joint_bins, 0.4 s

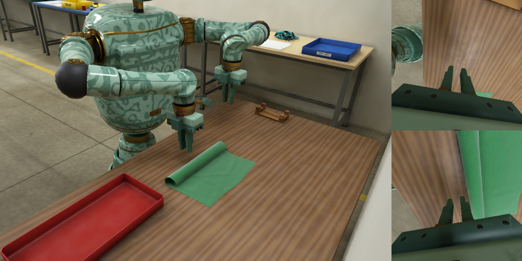R joints 102 33 -102 109 -123 94 -48, 465 -125 50, 7 0 -100, 99 9 7, 18. L joints 101 41 -88 120 130 -112 31, 411 146 115, 0 0 -100, 100 9 0, 18. Torso joints 301. Base. Camera 1047 -684 571, -60 62 -50, 71 70 2

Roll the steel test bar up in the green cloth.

119 123 125 114 123 118 126 41 128 128 128 129 128 128 129 41 128 128 128 128
